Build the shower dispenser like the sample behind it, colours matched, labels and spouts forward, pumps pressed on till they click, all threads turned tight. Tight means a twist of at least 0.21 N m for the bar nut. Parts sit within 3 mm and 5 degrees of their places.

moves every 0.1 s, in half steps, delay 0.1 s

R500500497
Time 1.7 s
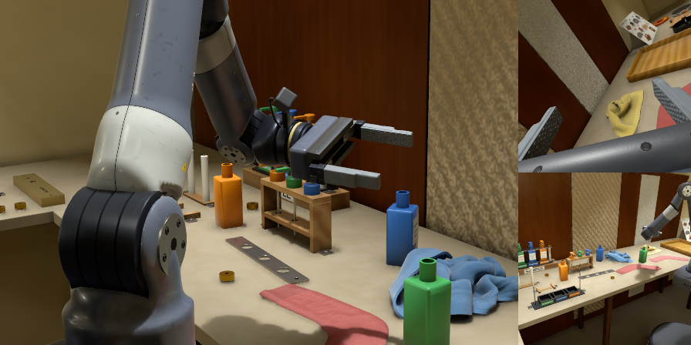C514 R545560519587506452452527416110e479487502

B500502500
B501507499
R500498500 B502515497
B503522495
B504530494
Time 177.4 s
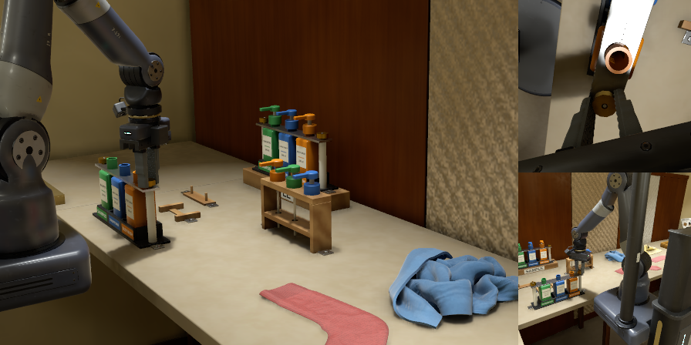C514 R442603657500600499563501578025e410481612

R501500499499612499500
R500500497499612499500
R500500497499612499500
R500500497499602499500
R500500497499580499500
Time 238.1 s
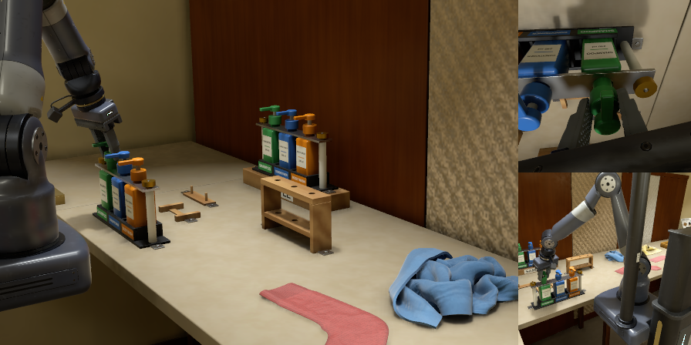C514 R416599702523594524427501568032e397484627

R501510499
R501510499
R500510497
R500506497
R501498499
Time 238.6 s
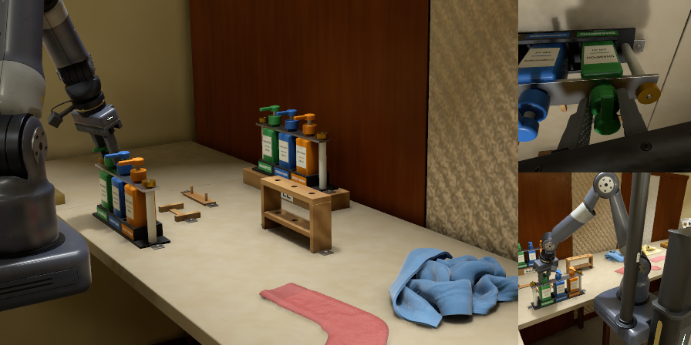C514 R416601702523594524427501568032e397485629

hold
hold
R500500497
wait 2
R500502497
R500506497
R500508497
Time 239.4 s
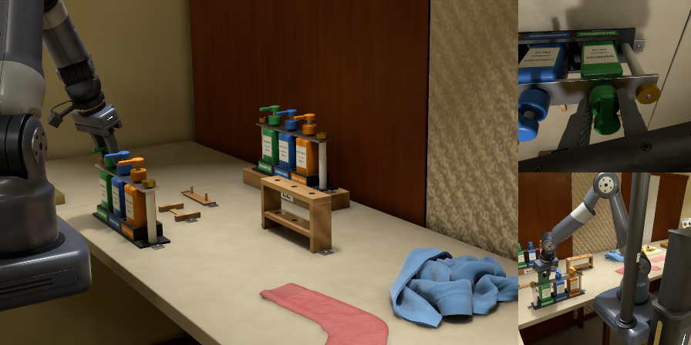C514 R416601702524594524427501568032e397485629

R500512497
R500514497
R500518497
R500520497
R500522497
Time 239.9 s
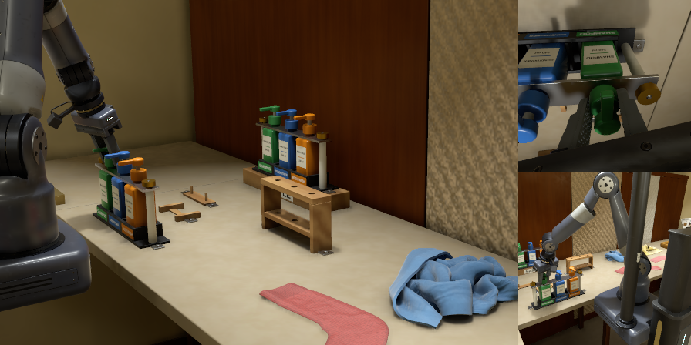C514 R416601702524594524427501568032e397485629

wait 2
R501516496
R501510496
R501506496
R500500497
R500498497
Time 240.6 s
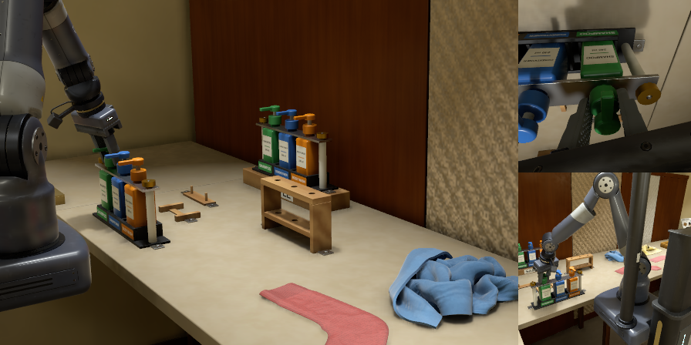C514 R416601702524594524427501568032e397485629

R500496497
hold
hold
R500496497499500501517
hold
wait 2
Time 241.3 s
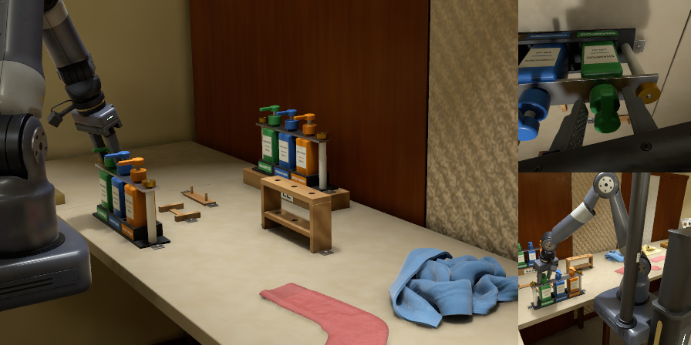C514 R416601702523594523427501568049e397485629

R500498497
R499482496
R496462493
R493440490
R490426487500500500505
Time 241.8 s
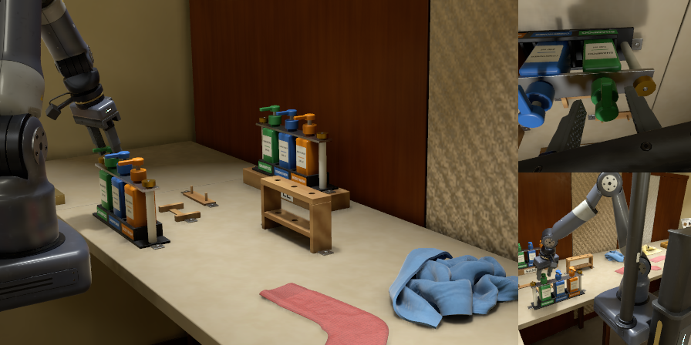C514 R415593700523594523427501568049e397482623

R487422485
R482432479500500500540
R469448466500500500538
R457462452500500500540
R460478455500500500539
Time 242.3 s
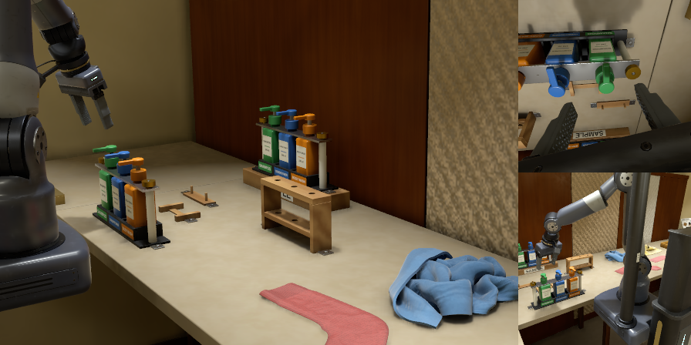C514 R408577693523594524427501568080e394478607

R473488468
R486496483
hold
hold
hold
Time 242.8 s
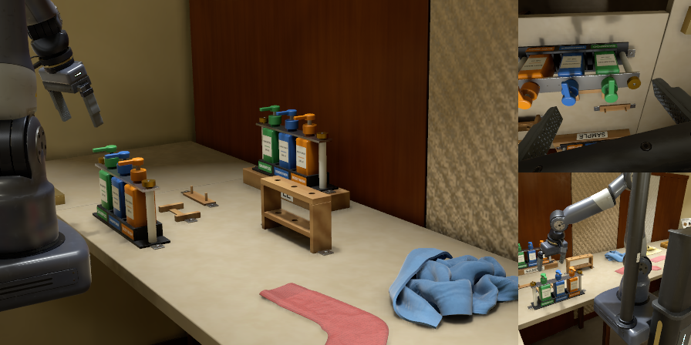C514 R404576689523594524427501568110e393477602

hold
hold
hold
hold
hold
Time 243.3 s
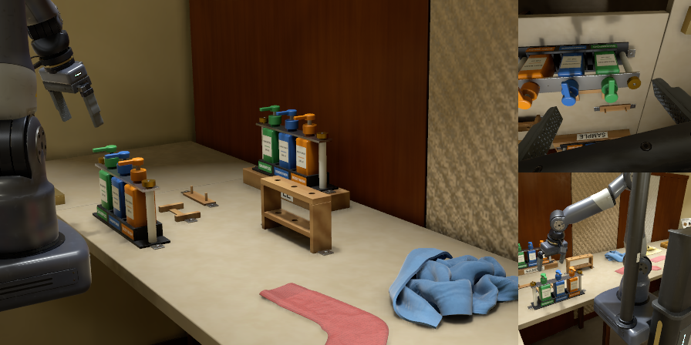C514 R404576689523594523427501568110e393477603

hold
hold
hold
hold
hold
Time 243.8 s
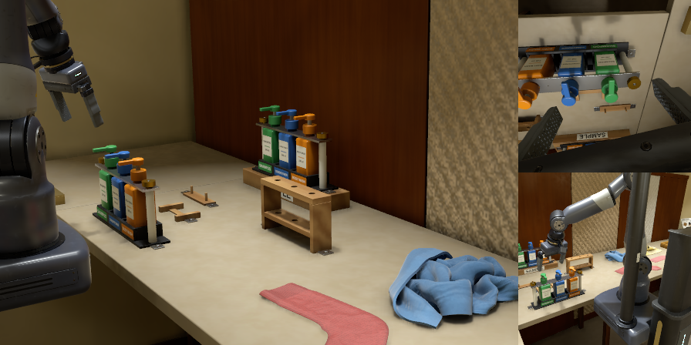C514 R404576689523594523427501568110e393477603

done
